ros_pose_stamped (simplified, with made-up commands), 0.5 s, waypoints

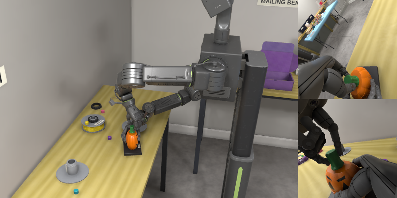R 430 93 55, -28 84 -47, 95 31 0, 52, tips 13 6 105, 17 71 105, 3 71 105, -11 69 102, -23 66 92. L 428 91 124, 13 -13 -98, 84 -51 18, 7, tips 15 -27 104, 13 -54 105, 6 -38 53, -9 -36 47, -19 -35 42. Base. Camera 84 1429 1000, 17 -87 -46, -98 -20 2
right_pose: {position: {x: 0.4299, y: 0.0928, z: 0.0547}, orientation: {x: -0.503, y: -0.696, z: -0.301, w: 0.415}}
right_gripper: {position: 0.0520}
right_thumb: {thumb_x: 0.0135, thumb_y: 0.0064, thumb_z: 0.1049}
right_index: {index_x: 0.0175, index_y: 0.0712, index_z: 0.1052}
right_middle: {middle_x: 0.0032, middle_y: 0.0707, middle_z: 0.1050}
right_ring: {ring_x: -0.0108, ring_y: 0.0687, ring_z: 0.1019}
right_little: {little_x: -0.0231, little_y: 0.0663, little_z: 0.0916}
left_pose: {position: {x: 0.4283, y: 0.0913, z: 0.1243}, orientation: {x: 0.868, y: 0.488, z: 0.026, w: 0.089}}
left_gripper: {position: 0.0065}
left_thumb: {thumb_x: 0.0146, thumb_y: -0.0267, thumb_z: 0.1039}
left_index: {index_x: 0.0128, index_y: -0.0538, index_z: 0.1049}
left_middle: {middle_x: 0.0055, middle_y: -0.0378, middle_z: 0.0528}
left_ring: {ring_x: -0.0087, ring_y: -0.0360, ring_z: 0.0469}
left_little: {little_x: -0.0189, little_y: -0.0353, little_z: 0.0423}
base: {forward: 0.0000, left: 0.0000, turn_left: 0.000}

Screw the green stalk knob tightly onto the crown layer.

right_pose: {position: {x: 0.4296, y: 0.0927, z: 0.0547}, orientation: {x: -0.500, y: -0.698, z: -0.298, w: 0.417}}
right_gripper: {position: 0.0381}
right_thumb: {thumb_x: 0.0144, thumb_y: 0.0400, thumb_z: 0.0978}
right_index: {index_x: 0.0169, index_y: 0.0514, index_z: 0.1022}
right_middle: {middle_x: 0.0034, middle_y: 0.0603, middle_z: 0.1031}
right_ring: {ring_x: -0.0104, ring_y: 0.0640, ring_z: 0.1013}
right_little: {little_x: -0.0230, little_y: 0.0658, little_z: 0.0916}
left_pose: {position: {x: 0.4285, y: 0.0914, z: 0.1238}, orientation: {x: 0.958, y: 0.274, z: 0.005, w: 0.085}}
left_gripper: {position: 0.0000}
left_thumb: {thumb_x: 0.0145, thumb_y: -0.0517, thumb_z: 0.0929}
left_index: {index_x: 0.0177, index_y: -0.0268, index_z: 0.0929}
left_middle: {middle_x: 0.0055, middle_y: -0.0373, middle_z: 0.0536}
left_ring: {ring_x: -0.0088, ring_y: -0.0362, ring_z: 0.0468}
left_little: {little_x: -0.0178, little_y: -0.0348, little_z: 0.0428}
base: {forward: 0.0000, left: -0.0001, turn_left: -0.001}
